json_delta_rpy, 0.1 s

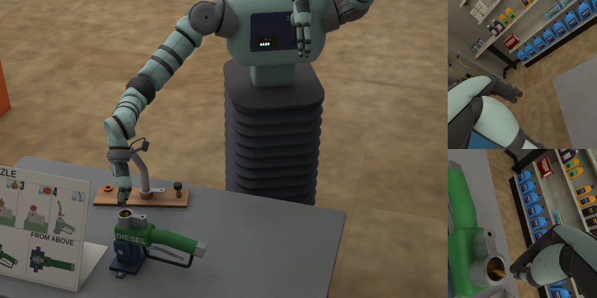R 569 -511 210, 3 -20 -98, 99 15 0, 0, tips 7 38 103, 15 39 104, 5 37 56. L 445 -24 583, 0 0 -100, -100 0 0, 81, tips 13 10 103, 18 -89 104, 3 -90 105. Base. Camera 1943 -380 1262, -83 9 -55, 11 99 -1

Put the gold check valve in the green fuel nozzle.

{"right": {"thumb": {"thumb_x": -2.1, "thumb_y": -7.1, "thumb_z": 1.5}, "index": {"index_x": -0.9, "index_y": 10.4, "index_z": 1.5}, "middle": {"middle_x": 0.0, "middle_y": 0.1, "middle_z": 1.6}}}
